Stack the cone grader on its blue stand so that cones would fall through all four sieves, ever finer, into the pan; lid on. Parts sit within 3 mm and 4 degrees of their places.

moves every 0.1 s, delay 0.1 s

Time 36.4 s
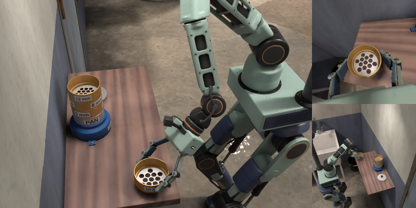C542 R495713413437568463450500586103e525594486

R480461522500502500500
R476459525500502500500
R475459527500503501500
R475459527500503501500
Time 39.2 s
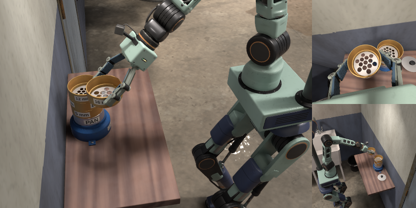C542 R461662449433568471461500592103e574567502

R486494516500501500500
R474492530500502500500
R467496537499502500500
R467503538499502500500
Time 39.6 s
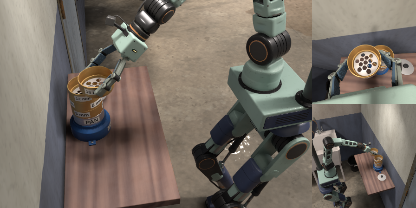C542 R452660458432568473463500593103e570569509

R474507531500502501500
R482508522
R490506512
R496502504500501500500
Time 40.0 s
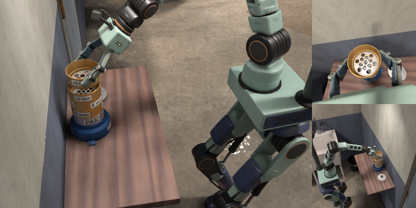C542 R442663470432568473464501593103e561574521

hold
hold
R501500500
R500504499
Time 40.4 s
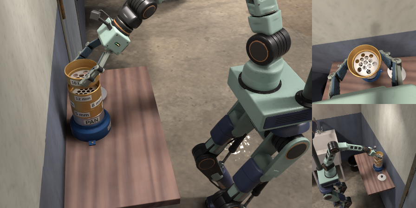C542 R441663470431568474465501594103e560574520

R499508498499500501500
R499510498
R501508499
R501507500
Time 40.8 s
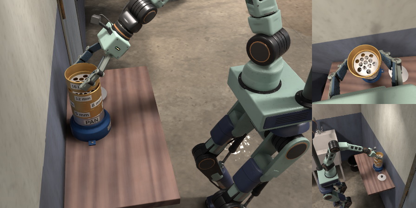C542 R441667470431567473465501594103e559574518

R500506500
R500506499
R500505500
hold
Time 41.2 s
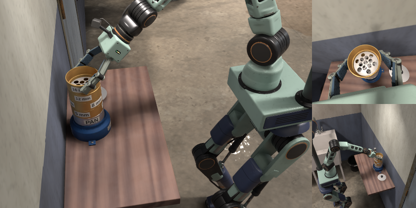C542 R441670469431567473465501594103e557573515

R500501500
R500501500
hold
R500501500500500500526
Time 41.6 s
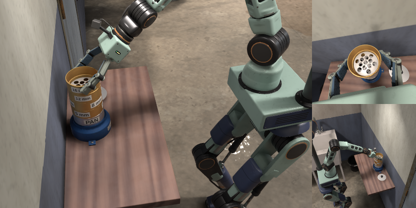C542 R441670469431567474465501594103e557573514

hold
hold
hold
hold
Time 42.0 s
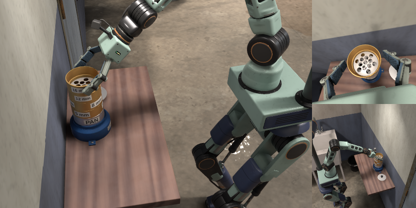C542 R441670470431567474465501594130e557573514

hold
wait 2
R511502503
R524505506500501500500
R534511512500502500500
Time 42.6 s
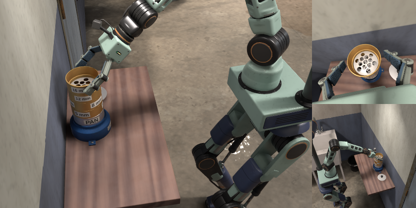C542 R442671470431567474465501594129e559573514

R538519517500503500500
R534525526500505500500
R527528532500507500495
R513531539500509500500
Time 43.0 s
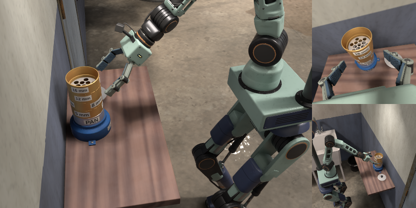C542 R458678478429567477470501595129e568568503

R499530542500510500478
R488532543500512500500e465512500
R481531540500512500467e459516491
R478531534501512500500e456519485
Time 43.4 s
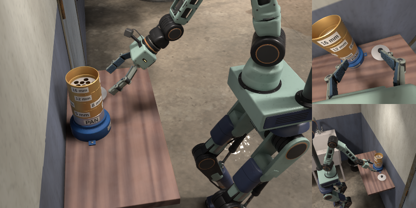C542 R459691496426566488485501599107e558571504

R478529530501512501464e458521481
R482523523501510501500e467519481
R487516515500507500500e477515484
R493507507
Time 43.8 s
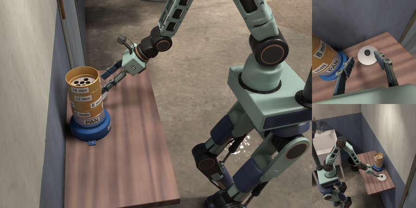C542 R449704509425566500501501600069e541580497

hold
R500500501
hold
R499501500
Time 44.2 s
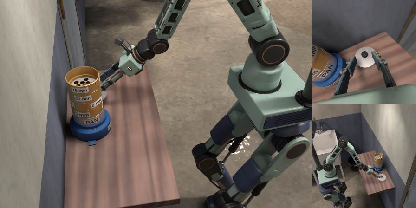C542 R448706511425566502504501600058e538582495

R494507500e491507492
R488512501501501500500e484513487
R486514500e482515487
R488512501e484514487
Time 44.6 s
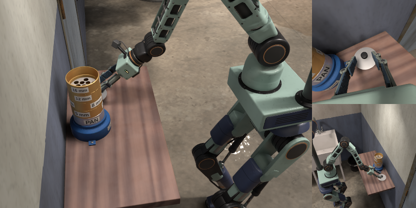C542 R444709512425566503505500600058e535585492

R491509501e488511492
R493507500500500501460e492509497
R496505500500500500460e495506499
R498502500500500500460
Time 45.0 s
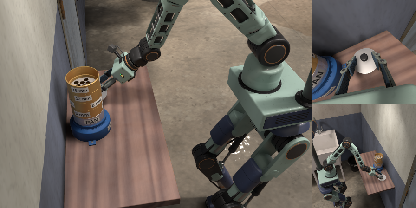C542 R440714512425565503505500600051e529590489

R499500500500500500460
R500500500500500500467
hold
hold
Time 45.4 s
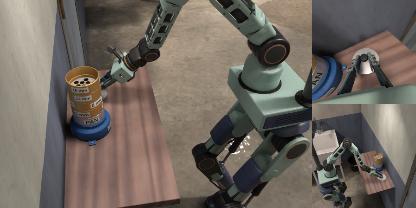C542 R440714512425566503505500600027e529590489

R500488499
R500473497500499500500
R501458494
R501450493500499500500
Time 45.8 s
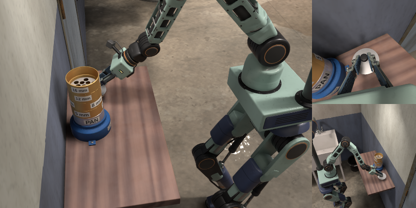C542 R440706511425566503504500600026e533587490

R501445493500498500500
R501444494500498501500
R501447495500498501500
R500449495
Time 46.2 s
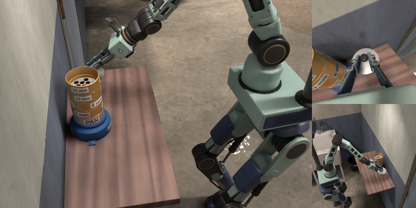C542 R441682508425566501501500600026e551574494

R500462497
R500476498
R499485498
R499485497e510499520
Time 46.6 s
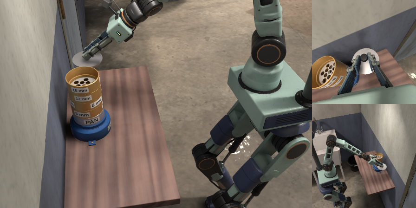C542 R441668506425566501501500600026e564569502

R500484496
R500482497
R501484495500498500500
R501477487
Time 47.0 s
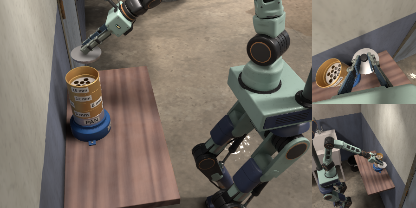C542 R441661505425566501501500600026e568569509

R501465475499498501500
R502467459500497501500
R503480450500497500500
R503494446500497500500
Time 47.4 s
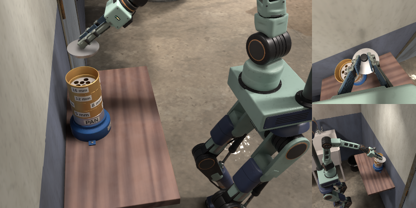C542 R442648492425566498497500600026e574568509

R503504450500497501500
R502509459
R501510471499498500500
R501507485
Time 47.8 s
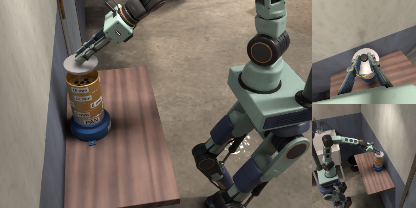C542 R444650472424565496494500600026e572567503

R501503495
hold
hold
R500505500
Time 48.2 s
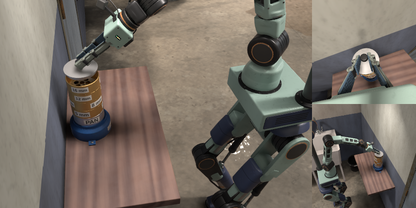C542 R444652470425566495493500600026e571568502

R500510499
R501511499
R501510499
R500509500
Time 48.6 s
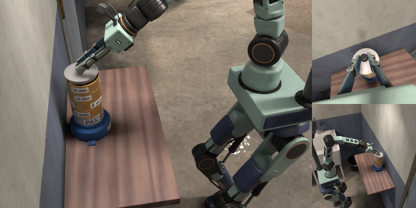C542 R444656470425566495493500600026e569568502

R500508500
R500506500
R500505501
hold
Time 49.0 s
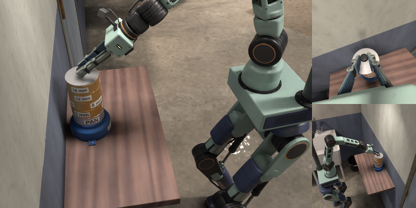C542 R444659470425566494493501600026e567569502

hold
R500503500500500499531
hold
hold
